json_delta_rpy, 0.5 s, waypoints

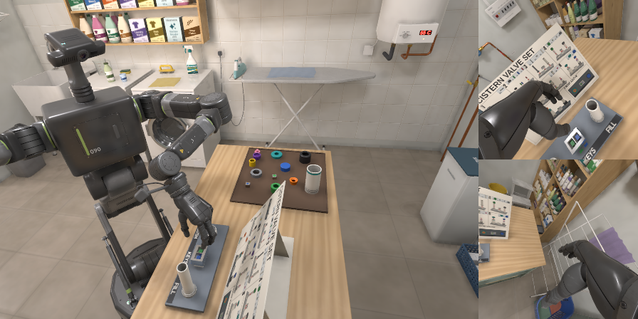R 544 -270 1319, 0 0 -100, 100 0 0, 96, tips 15 -12 123, 21 106 124, 4 106 125, -13 107 122, -28 104 102. L 575 84 1042, 5 -11 -99, -93 -36 0, 53, tips 15 -12 125, 24 -80 126, 6 -81 126, -10 -41 61, -21 -40 55. Base. Camera 1071 -82 1654, -68 46 -57, 59 80 -6

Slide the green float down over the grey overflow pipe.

{"right": {"position": {"x": 0.0, "y": 0.8, "z": 0.3}, "rotation": {"roll": -0.1, "pitch": 0.0, "yaw": 0.0}}, "left": {"position": {"x": -71.0, "y": 189.7, "z": -7.7}, "rotation": {"roll": -7.9, "pitch": -1.9, "yaw": -6.8}, "grip": 0.58, "thumb": {"thumb_x": 0.1, "thumb_y": 0.7, "thumb_z": 0.0}, "index": {"index_x": 0.0, "index_y": -1.4, "index_z": 0.0}, "middle": {"middle_x": 0.0, "middle_y": -1.4, "middle_z": -0.1}, "ring": {"ring_x": 0.0, "ring_y": 0.4, "ring_z": 4.7}, "little": {"little_x": 0.5, "little_y": 0.9, "little_z": 4.5}}}
